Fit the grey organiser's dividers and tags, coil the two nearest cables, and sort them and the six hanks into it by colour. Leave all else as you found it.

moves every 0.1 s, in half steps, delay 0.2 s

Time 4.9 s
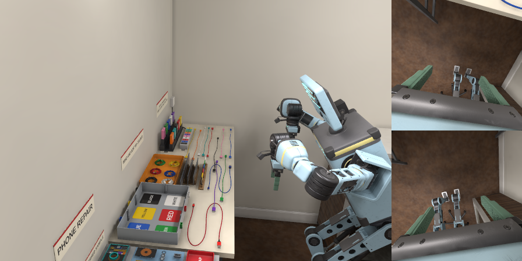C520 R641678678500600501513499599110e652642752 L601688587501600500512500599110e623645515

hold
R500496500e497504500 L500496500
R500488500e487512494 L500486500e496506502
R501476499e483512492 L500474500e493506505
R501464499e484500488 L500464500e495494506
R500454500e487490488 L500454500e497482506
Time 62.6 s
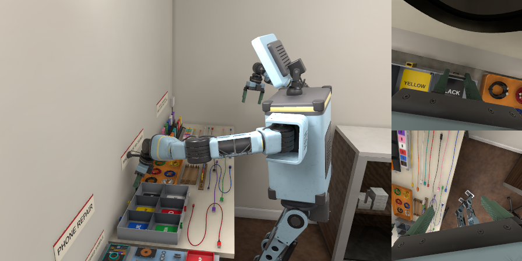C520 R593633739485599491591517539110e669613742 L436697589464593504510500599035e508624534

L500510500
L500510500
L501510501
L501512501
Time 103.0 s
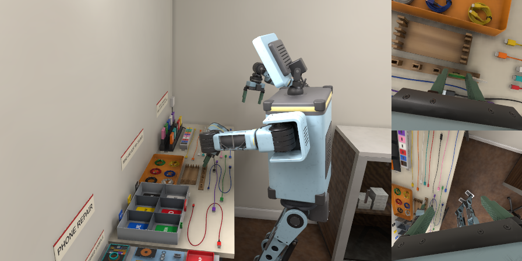C520 R593632739485599491591517539110e669612742 L520706667463593504511500599039e522638591

hold
L500500500500500500490
L500500500500500500490
L500500500500500500490
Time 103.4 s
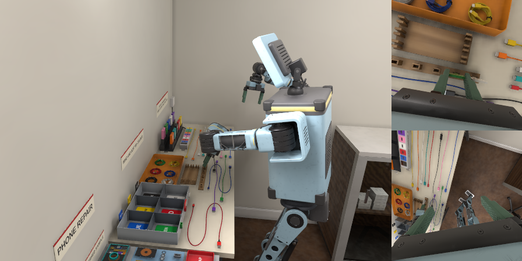C520 R593632739485599491591517539110e669612742 L520706667463593504511500599035e522639591

hold
hold
hold
hold
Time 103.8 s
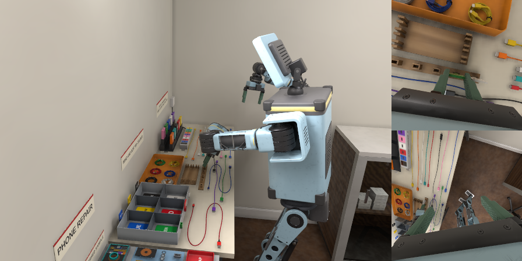C520 R593632739485599491591517539110e669612742 L520706667463593504511500599035e522639591

hold
L500482500
L500462500
L500440500
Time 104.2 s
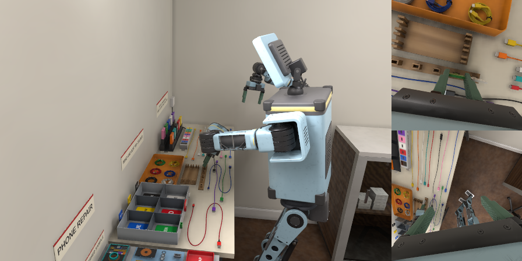C520 R593633739486599491591517539110e669612742 L520705667463593504511500599035e522638591

L500426497
L495420482
L492426461
L487452431
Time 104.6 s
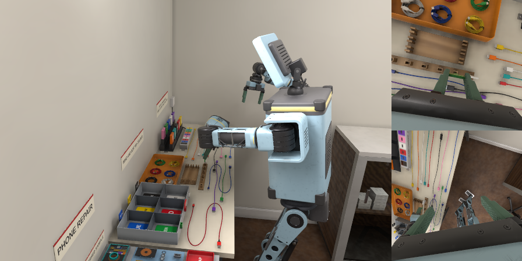C520 R593632739485599491591517539110e669612742 L520690665463593505511500599035e518630589

L481478408500500500500
L479496395e464502400
L480500393
L480502393
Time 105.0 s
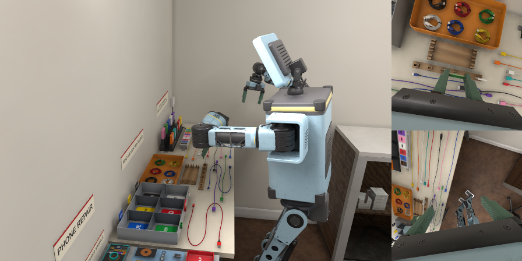C520 R593633739485599491591517539110e669612742 L516683647462593505511499599035e511626572

L479500395
L479502395
L479502395
L480502393
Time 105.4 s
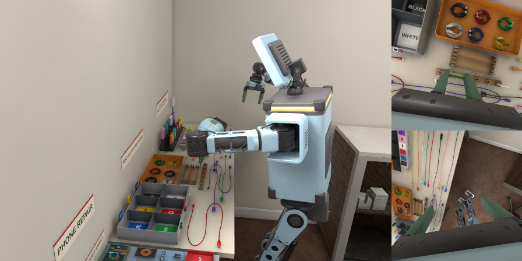C520 R593632739485598491591517539110e669612742 L512683625462593505511499599035e507626549

L480502393
L479502395
L480502396
L480502396
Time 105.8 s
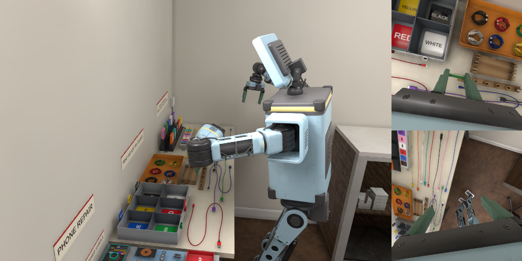C520 R593632739485598491591517539110e669612742 L507684602462593505511499599035e511624524

L480502393
L480500393
L480500393
L480500393
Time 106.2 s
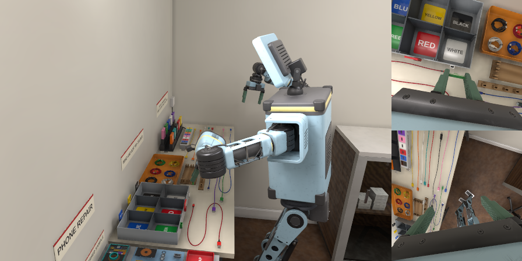C520 R593632739485598491591517539110e669612742 L503684579462593505511499599035e523622500

L479502395
L479502395
L480500393501500499500
L480500393
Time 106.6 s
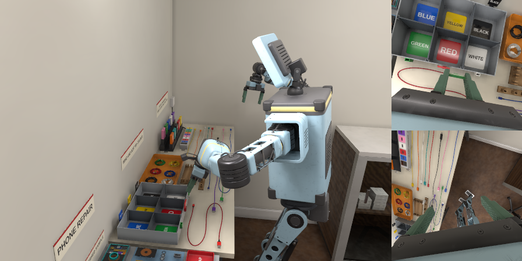C520 R593632739485599491591517539110e669612742 L498684556462593505511499599035e541618482

L480502396500500500500
L481506399e576492466
L484514407
L488532433
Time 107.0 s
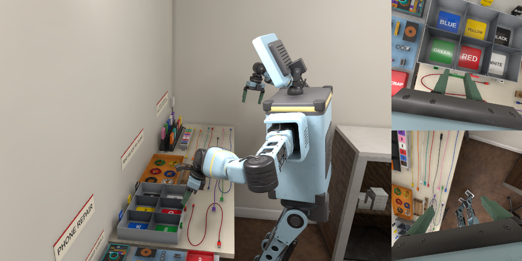C520 R593632739485598491591517539110e669613742 L494685534463593506511499599035e559614471

L492542458
L496532480
L498512496
hold
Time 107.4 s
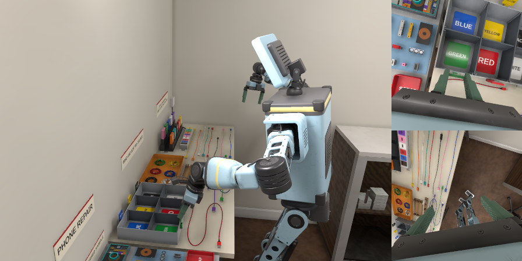C520 R593632739485599491591517539110e669613742 L492692524463593506511499599035e564613470

hold
L501492501
L503486503
hold
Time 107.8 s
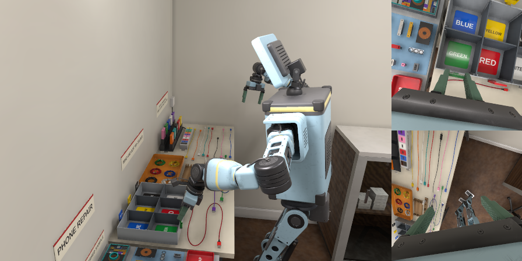C520 R593632739485599491591517539110e669613742 L492691524463593505511499599035e564613470

hold
hold
hold
L499504501497500500500
L499506501
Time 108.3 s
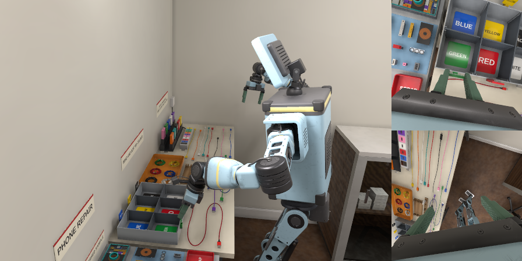C520 R593632739486599491591517539110e669613742 L492690524463593505511499599035e564613470

L500508500
L500510500
L500510500
L500510500
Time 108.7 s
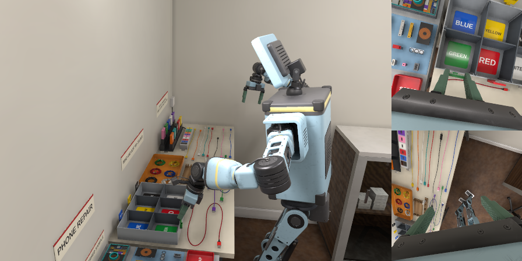C520 R593632739486599491591517539110e669613742 L492692524463593504511500599035e563613470

L501510499
L500510500
L499510499
L500510500
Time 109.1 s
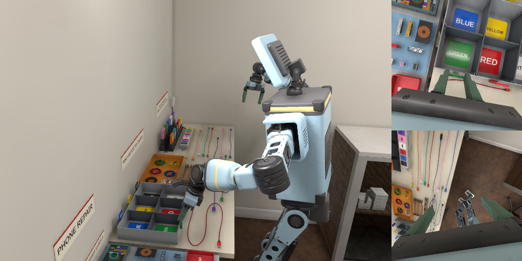C520 R593632739485599491591517539110e669613742 L493694524463593504511500599035e562614470

L499512501
L499512501
L499510499
L499510499
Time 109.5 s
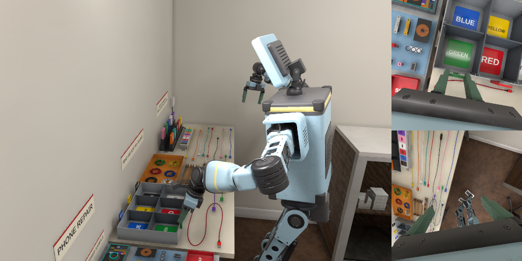C520 R593632739485599491591517539110e669613742 L493696524463593504511500599035e561614471

L499512501
L499512501
L500500500
hold
